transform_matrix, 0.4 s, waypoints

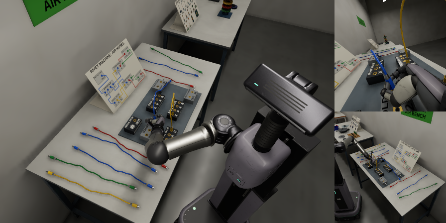R 139 -571 64, 5 -88 -47, -100 -6 0, 1, tips 18 30 89, 15 48 91, 6 38 52, -8 36 47. Base. Camera 606 153 1118, -40 -51 -76, -81 58 4
matrix: 0.030 -0.998 0.051 0.139 -0.467 -0.059 -0.883 -0.571 0.884 0.003 -0.468 0.064; gripper: 0.001; thumb: 0.018 0.030 0.089; index: 0.015 0.048 0.091; middle: 0.006 0.038 0.052; ring: -0.008 0.036 0.047
base: 0.000 0.000 0.000

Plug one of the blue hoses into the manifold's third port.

matrix: 0.031 -0.998 0.051 0.141 -0.466 -0.060 -0.883 -0.568 0.884 0.004 -0.467 0.063; gripper: 0.000; thumb: 0.019 0.052 0.073; index: 0.021 0.026 0.073; ring: -0.009 0.036 0.047
